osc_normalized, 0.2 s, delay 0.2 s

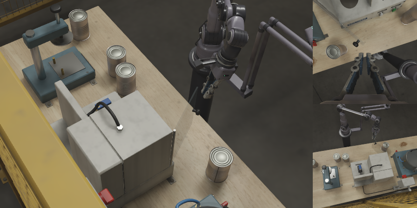R 280 286 257, 25 -9 -96, -34 -94 -1, 9. Camera 962 901 1376, -37 -48 -80, -82 58 3

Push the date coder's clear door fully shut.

[0.106, 0.059, -0.006, -0.021, -0.034, -0.057, 1.00]
